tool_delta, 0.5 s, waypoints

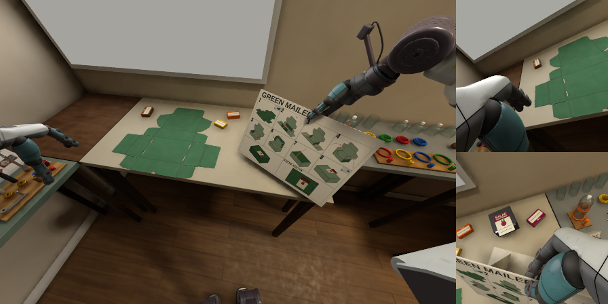R 290 318 429, -67 74 -7, 55 55 63, 0, tips 21 51 152, 30 69 154, 6 71 154. L -529 382 290, 0 100 0, 17 0 -98, 119, tips 21 13 152, 30 -130 154, 6 -130 154. Base. Head -10 50. Camera 617, 0 77 64, 100 0 0

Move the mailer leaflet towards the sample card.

R402524434482540556500t503519492i499487495m500494497 L500500500500500500500 B500500500
